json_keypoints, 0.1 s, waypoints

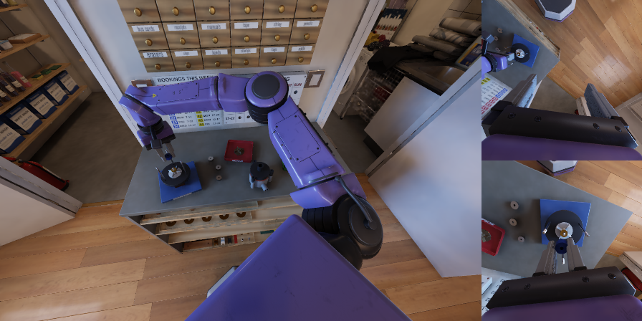R 583 -94 186, -1 0 -100, 4 100 0, 23. L 540 172 483, 0 0 -100, 0 100 0, 94. Base. Head -40 50. Camera 109 -48 630, 49 -41 -77, -64 -77 0
{"right": {"points": [584.1, -93.5, 306.2, 582.0, -114.9, 186.2, 583.9, -72.1, 186.1]}, "left": {"points": [540.2, 171.7, 603.4, 540.2, 228.8, 483.4, 540.2, 114.8, 483.4]}, "base": [0.0, 0.0, 0.000], "head": [-0.697, 0.880]}

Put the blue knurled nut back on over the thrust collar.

{"right": {"points": [591.5, -89.2, 260.9, 592.3, -99.4, 140.9, 591.2, -79.1, 140.9]}, "left": {"points": [540.4, 170.8, 603.5, 540.4, 227.8, 483.6, 540.4, 113.8, 483.5]}, "base": [-0.2, 0.0, 0.000], "head": [-0.695, 0.880]}
